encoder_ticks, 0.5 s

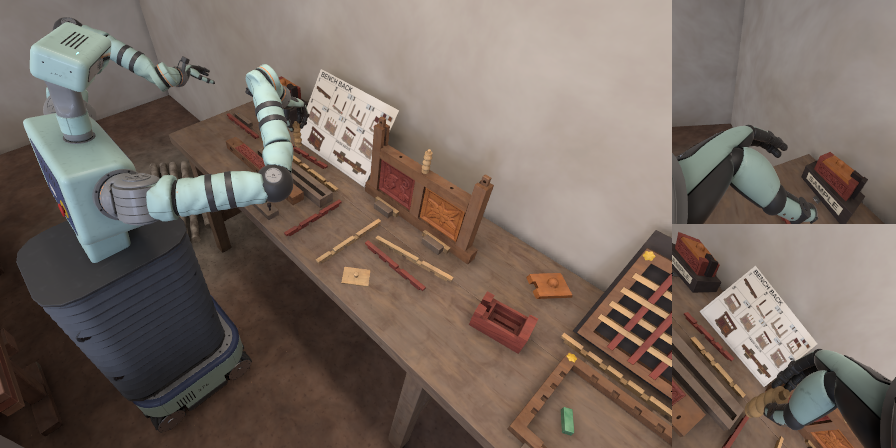R joints 83 51 -41 99 97 -119 92, 584 -158 320, 1 -4 -100, 100 3 1, 17, tips 13 23 104, 21 52 106, 5 53 105. L joints 124 88 -125 129 52 -85 -152, 561 339 301, 84 -23 -50, -26 -96 0, 70, tips 13 2 104, 20 -80 105, 6 -80 105. Torso joints 214. Base. Camera -34 -1038 1001, 46 52 -72, 75 -66 0
2993,2633,1580,3179,3151,689,3099,17,13,23,104,21,52,106,5,53,105,3462,3051,630,3514,2637,1083,318,70,13,2,104,20,-80,105,6,-80,105,214,0,0,2048

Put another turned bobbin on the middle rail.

3006,2643,1585,3153,3153,684,3086,2,14,30,103,20,48,104,5,50,104,3463,3053,630,3515,2637,1084,316,70,13,2,104,20,-80,105,6,-81,105,214,0,0,2048
